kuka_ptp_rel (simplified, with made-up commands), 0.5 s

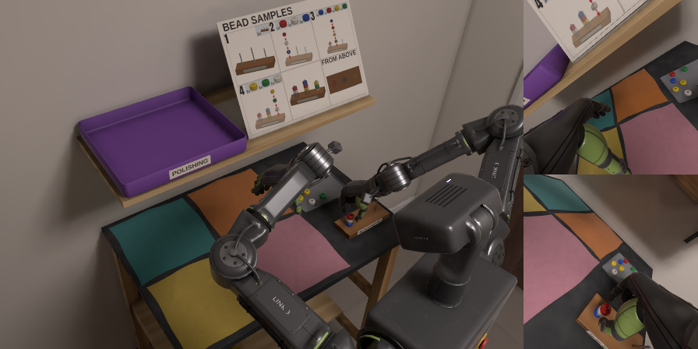R joints -23 126 6 132 57 -36 82, 415 -298 69, -1 1 -100, 100 0 -1, 20, tips 15 22 124, 15 71 126, 6 43 72, -10 40 63, -21 39 58. L joints 105 7 -77 90 -113 99 -101, 488 -62 234, 0 0 -100, -100 0 0, 96, tips 15 12 123, 21 -106 124, 4 -106 125, -13 -107 122, -28 -104 102. Torso joints 312. Base. Camera -127 656 1119, 53 -55 -65, -71 -70 2

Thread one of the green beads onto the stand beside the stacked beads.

R: PTP_REL {A1 1.55, A2 0.85, A3 -0.53, A4 -0.04, A5 2.09, A6 0.54, A7 -1.14}
R: GRIP(19.5)
R: SET_ring({ring_x 0.0, ring_y 0.4, ring_z 3.4})
